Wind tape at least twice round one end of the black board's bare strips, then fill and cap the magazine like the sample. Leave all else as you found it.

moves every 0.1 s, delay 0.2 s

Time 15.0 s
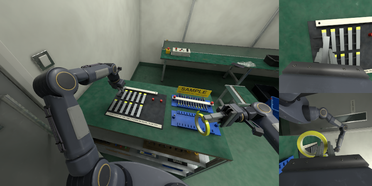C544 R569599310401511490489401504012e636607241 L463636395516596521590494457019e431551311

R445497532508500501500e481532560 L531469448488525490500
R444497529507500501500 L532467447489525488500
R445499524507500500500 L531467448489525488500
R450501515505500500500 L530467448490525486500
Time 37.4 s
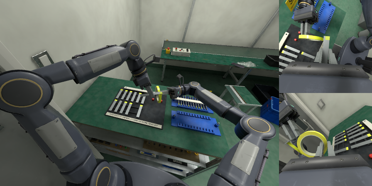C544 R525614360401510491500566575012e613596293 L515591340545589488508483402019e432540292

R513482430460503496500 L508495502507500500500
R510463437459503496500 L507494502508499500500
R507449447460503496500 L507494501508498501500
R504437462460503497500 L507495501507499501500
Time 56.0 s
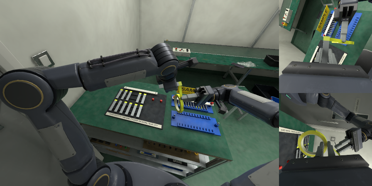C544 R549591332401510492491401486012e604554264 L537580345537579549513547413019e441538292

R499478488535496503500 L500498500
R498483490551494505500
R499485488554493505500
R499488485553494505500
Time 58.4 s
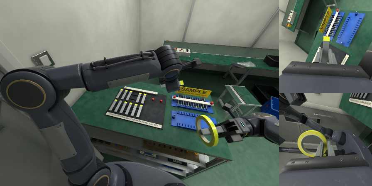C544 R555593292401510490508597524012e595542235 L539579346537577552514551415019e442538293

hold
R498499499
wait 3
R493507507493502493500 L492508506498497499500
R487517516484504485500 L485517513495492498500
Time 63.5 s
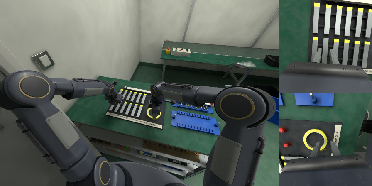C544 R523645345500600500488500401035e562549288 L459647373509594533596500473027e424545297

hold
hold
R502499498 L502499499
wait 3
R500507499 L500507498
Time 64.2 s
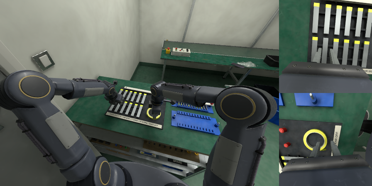C544 R523645345500600500488500401035e562549288 L459647373509594533596500473027e425545297

R500515499 L500515498
R500520499 L500518498
R500520499500499501500 L500515499501500500500
R500517498 L501509498
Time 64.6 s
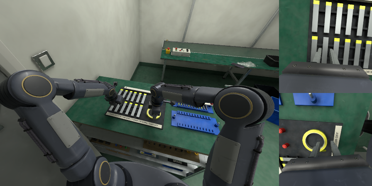C544 R523648345500600500488500401035e562550289 L459650372509594532596500473027e425546299

R501513499500500500465 L501502498500500500473
R501508499 L501499499500500500500
hold
hold
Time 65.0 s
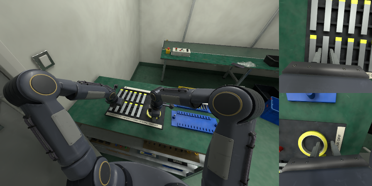C544 R523655345500600500489500401035e561552292 L459655372509594533596500473027e425547301

hold
hold
R500497499 L500497499
R500486499 L500487498
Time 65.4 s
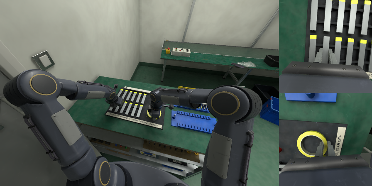C544 R523656345500600500488500401013e561552293 L459655372509594533596500473019e425547301

R501472498 L502474497499502500500
R508457492 L510461491496508499500
R516450484e519480469 L520454482491516498500
R529455472500498501500 L532453472486525496500
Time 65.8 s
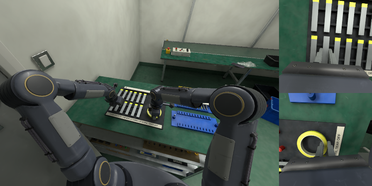C544 R523651345500600500488500401012e561550290 L459650372510594532596500473019e425546298

R538467464500493502500 L540454466483532493500
R534478467500479506500 L542457464484535490500
R524482475501464510500 L542456463484536487500
R512486485503454514500 L541456463485535485500e496510516
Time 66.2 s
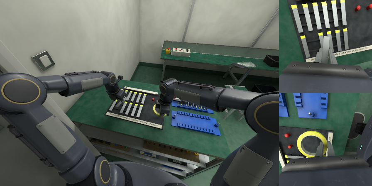C544 R533634336499600501492500400012e571542274 L470632362522597511583488445019e423544293

R504489491506451515500 L541456464486533483500
R501490495509449516500 L538457465488531481500
R500490495512450516500 L534461468490527481500
R500489495515451516500 L525471476492520485500
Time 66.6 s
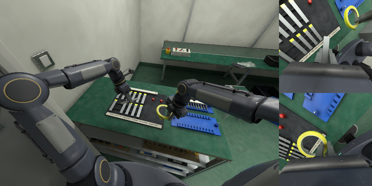C544 R540628329484599499540506409012e582541263 L485616350536591481548464420019e422547297

R500489495518451517500 L518480483495513489500
R500489495520452517500e521509495 L510489490497507493500
R501489495522454517500e522511496 L505493494498504496500
R501488495525455517500 L502497497
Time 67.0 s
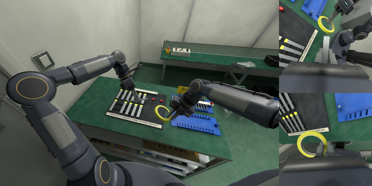C544 R540623327460591497587537468012e590543259 L498601338546577455507446416019e422550303

R501488495528456518500 L501498498
R500488495530459518500 L500499498500500500500
R500488495532461518500 L500499499
R501488495535462518500
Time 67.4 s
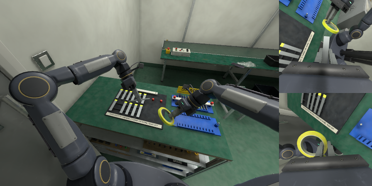C544 R540618325440580495573557539012e598547257 L499599337547574452502444417019e422551304

R501488495537464518500e528523497
R501488495538467519500
R501487494540469519500
R501487494542471519500
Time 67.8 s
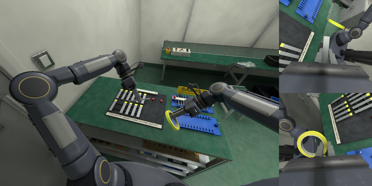C544 R540614324424565494524537590012e608554255 L500599337547574452502444417019e422551305

R502487495544473519500
R502487495544476519500
R502486495546479520500
R502487495546482519500
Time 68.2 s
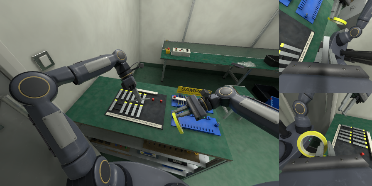C544 R541609322413549493485489598012e620568254 L499599337547574452502444417019e422551305

R502487496548485520500
R500487498548487519500
R494487503548490518500e511565516
R480488518544492514500e499567540
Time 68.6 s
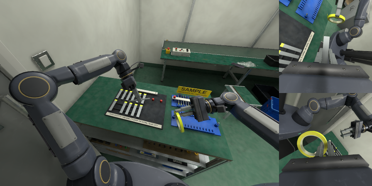C544 R542603320404526492474421555012e631589254 L499599337547574452502444417019e422551305

R464491530536494509500e484565561 Le500500501
R454495528523497504500e475552561
R453499517514499502500e475535547
R460501506e482515530
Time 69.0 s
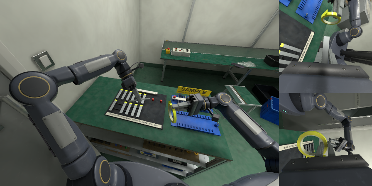C544 R535599327401511490489401496012e631616269 L499599337547574452502445417019e422551305

R469502499
R480502497
R489501498
R495500499
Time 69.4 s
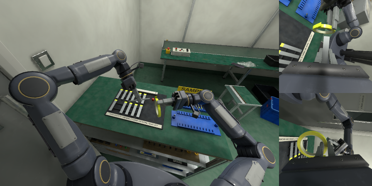C544 R520599332401510490492402483012e623625283 L499599336547574452502444417019e422551304

R497500498500500500500
hold
hold
hold
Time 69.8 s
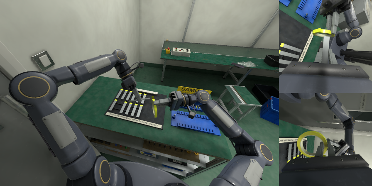C544 R516599331401510491491402484012e623624284 L499599336547574452502444417019e422551304

R500499499
hold
hold
L499500499
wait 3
R490499498 L500498499
R481498497 L501498499
R482497495
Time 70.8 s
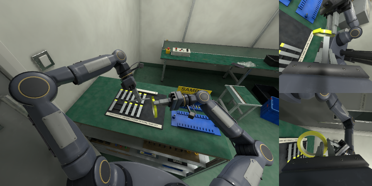C544 R516599331401510491491402484012e623624284 L499599337547574452502444417019e422551304

R490496495
R497495494
R499495494
R500495493
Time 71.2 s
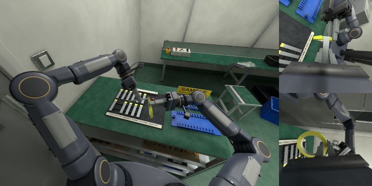C544 R510599330401510491491402484012e621623286 L500599337547574452502444417019e422551304

R500495492
R502492488 L501499499
R503488484499500500500 L503498500
R504480483493501499500 L504497500502500500500
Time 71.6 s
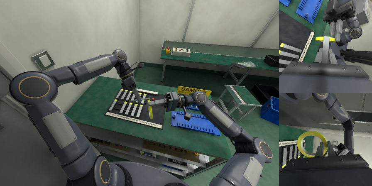C544 R510597328401510491491402484012e622622286 L500599337547574452502444417019e422551304

R504471486484501499500 L505496500503500501500
R503460497473503498500 L506495500505500501500
R502453509465504497500 L508495501506499500500
R501452525460504496500 L508495501507499500500
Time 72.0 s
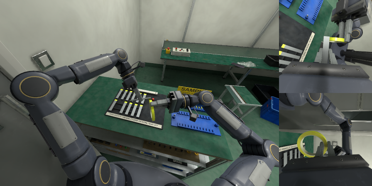C544 R511591322401511491490401490012e624615282 L501598337547575453502446416019e423550305

R500458539459504497500 L508496500507499501500
R500469553458505497500 L508495501508499501500
R501482559459505497500 L508495501507499500500
R503498562459505497500 L508495501507500500500
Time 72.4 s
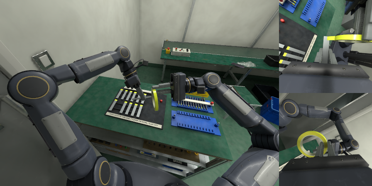C544 R512573329401511490486409540012e620595285 L504597338546579459503453412019e425548303

R505513562458505496500 L508496500507500501500
R507530555459505496500 L508495500508499501500
R509543547459505496500 L508495500508499501500
R512555533460505496500 L508495500507499500500
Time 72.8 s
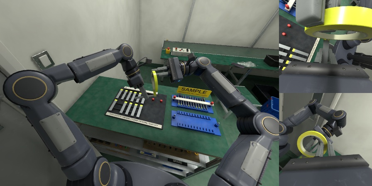C544 R513569356401510490486455588012e606588296 L508595339546583469505463407019e426547301

R514561519459505496500 L509495500507500500500
R516565501459505496500 L509495500507500501500
R517564484459505496500 L509495500507499501500
R519558466459505496500 L508495501507499500500
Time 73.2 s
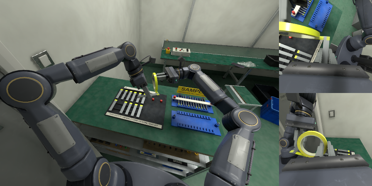C544 R518590371401510490492512599012e601595303 L511593339545587479506473404019e427545298

R519547452460504496500 L508494500507499500500
R518532439459504495500 L508494501508500500500
R517517431459504495500e532479450 L508494501508499500500
R515498429459504496500e524466446 L507495501507499500500
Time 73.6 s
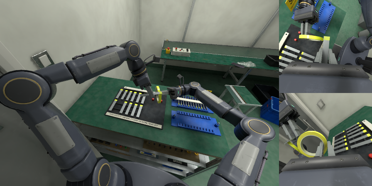C544 R525614360401510492500565576012e614599293 L515591340545589488507483402019e428543296

R512481431459503497500e513454444 L508495501507499501500
R509462438460503496500 L507495502507499501500
R507448447460503496500 L507495501508499500500
R504437463460503497500 L507495501508499500500
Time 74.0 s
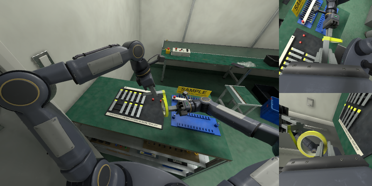C544 R531616332401510492508596525012e624586271 L518590341544590498508493401019e430542295

R502429479458503497500 L507495501508499500500
R500428499460503498500 L507495502507499501500
R499431516460504498500 L507495502507499501500
R498439532460504498500 L508495502507499501500
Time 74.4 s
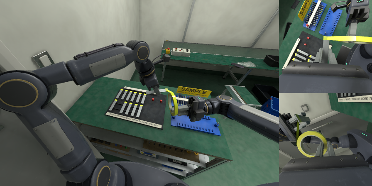C544 R534592317401512492514593466012e614559251 L522588342543590508509504401019e431541294

R499449545459504497500 L508495501507499501500
R500467554459505497500 L508496501507499500500
R501481560458505497500 L508496500507499500500
R502501558459506497500 L507495500507499501500
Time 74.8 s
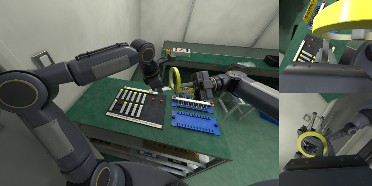C544 R534570325401511490515565425012e606553257 L525586343542589516510513401019e433541294

R505517555458506497500e492528553 L507494500507500501500
R508533544458506496500 L508495500507500501500
R510543530460505496500 L508496500507499501500
R512548512459505496500 L508495500508499501500
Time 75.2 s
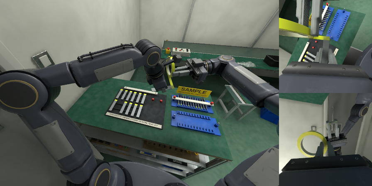C544 R535566352401511490510503401012e603562280 L529584343541587527512524404019e435540293

R514549496459505496500 L508494500508500500500
R515544478459505496500 L508494500507500500500
R515536464460505496500 L507494501507499500500
R515522452460505496500 L507494501507499500500
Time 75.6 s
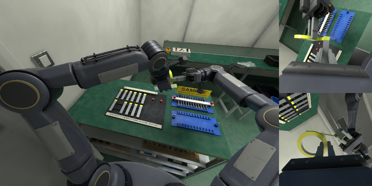C544 R540585359401510491502446416012e603569286 L532583344539584536512534407019e437539292

R514507446460504496500 L507495500507499500500
R512490445461503496500 L507495501507499500500
R509477450463503496500 L507495501507500500500
R506468460468503497500 L505495501506500500500
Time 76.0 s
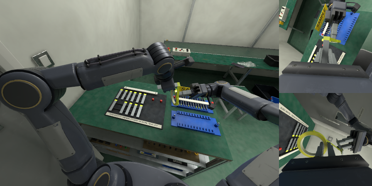C544 R547595341401510492494409460012e606561273 L535581345538581545513543411019e439539293

R503465470478501498500 L504496500505499500500
R501470480505498501500
R499479489535495503500 L500499500
R498484490551494505500e502499488
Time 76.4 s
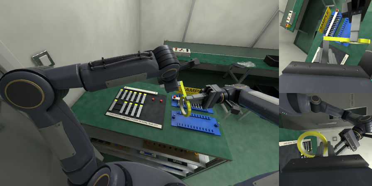C544 R550584325401511492489401504012e600549257 L538579345538577552513551415019e441538293

R498485488554494505500
R499488485553494505500
R500491484554494505500
R500494483554494505500
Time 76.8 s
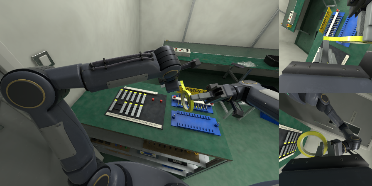C544 R550577320401511491496415447012e599547251 L539579346538577552514551415019e441538293

R500497482553494505500
R500501481554494504500
R501504482554494504500
R502507484554494504500
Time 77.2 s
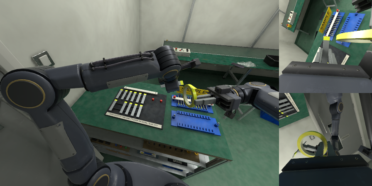C544 R550574314401510491506475403012e597544245 L538579346538577552514551415019e441538293

R502510485554493505500
R502514481554493505500
R503517477554494505500e498498489
R503519476554494504500e498499489
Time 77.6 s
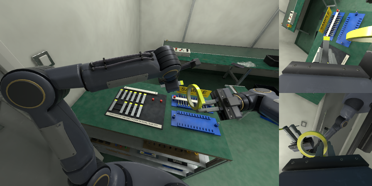C544 R551577307401510491513549414012e595543241 L538579346538576552514551415019e441538293

R503519479553494504500
R503520483554494504500
R502519485551494504500
R502514484536496503500
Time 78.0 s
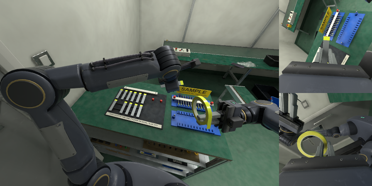C544 R553584300401510491513592464012e594542237 L538579346538576552514551415019e441538293

R501507485516498501500
R500503489505499500500
hold
hold
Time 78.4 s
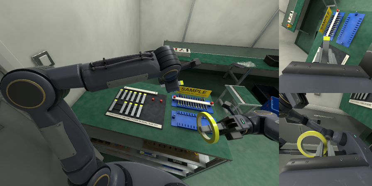C544 R554591293401510491508597524012e593542235 L538579346538577552514551415019e441538293

hold
R499499499
hold
R498499499 L498499499
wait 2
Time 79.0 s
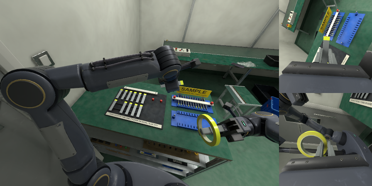C544 R554591292401510491508597524012e593542235 L538579346538576552514551415019e441538293

L499499499500500501500
hold
R498501500499501499500 L497501500500500500500
R493508507492502493500 L489508503498496498500
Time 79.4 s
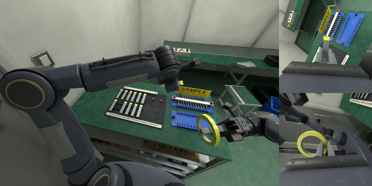C544 R554591292401510491508597524012e593542235 L538579346537577552513551415019e441538293

R487517516484503486500 L478516506495492497500
R481527527474507477500 L464527511491487496500
R477535534467512470500 L454536515489483495500
R475538537465517467500 L449540516488481494500
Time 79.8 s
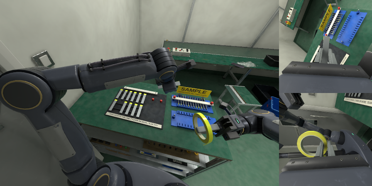C544 R552595295402519491517598513012e593542236 L534582347536578552519548414019e439538292

R476538537467521467500 L450539515489481495500
R477537538471525467500 L451539515490481495500
R479535537474527468500 L452538515490481496500
R479534536477530469500 L452537515490481496500
